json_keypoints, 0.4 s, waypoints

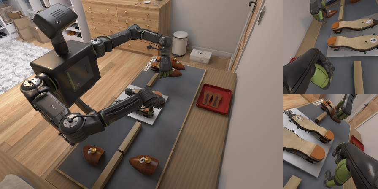R 511 53 105, 0 -1 -100, 0 100 -1, 32, tips 16 15 108, 16 79 109, 7 44 74, -10 40 66, -21 39 59. L 433 338 103, -13 1 -99, -53 85 7, 0, tips 21 -44 81, 17 -48 125, 6 -43 74, -10 -40 67, -22 -39 60. Base. Camera 757 -474 775, -37 62 -69, 88 47 -5
{"right": {"points": [511.3, 55.2, 224.9, 510.9, 27.6, 105.2, 510.8, 79.3, 104.5], "thumb": [15.9, 14.6, 108.0], "index": [15.8, 78.8, 109.1], "middle": [6.5, 43.7, 73.9], "ring": [-9.9, 40.4, 65.7], "little": [-21.1, 39.0, 59.5]}, "left": {"points": [447.8, 337.3, 221.6, 427.2, 346.4, 103.3, 437.8, 329.5, 101.8], "thumb": [21.1, -44.1, 80.5], "index": [17.4, -47.8, 124.5], "middle": [5.8, -43.4, 74.4], "ring": [-10.0, -40.1, 66.6], "little": [-22.3, -38.9, 60.0]}, "base": [0.0, 0.0, 0.000]}

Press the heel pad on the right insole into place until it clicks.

{"right": {"points": [480.5, 167.4, 218.4, 480.0, 140.6, 98.5, 480.5, 192.6, 98.2], "thumb": [15.8, 14.4, 108.0], "index": [15.8, 79.0, 109.1], "middle": [6.5, 43.7, 73.3], "ring": [-9.9, 40.4, 65.3], "little": [-21.6, 39.4, 59.3]}, "left": {"points": [446.0, 356.1, 208.0, 423.8, 365.5, 90.1, 435.1, 349.1, 88.3], "thumb": [21.1, -44.2, 80.6], "index": [17.4, -48.7, 124.9], "middle": [5.9, -44.0, 75.1], "ring": [-10.0, -40.2, 66.6], "little": [-22.3, -38.2, 60.1]}}
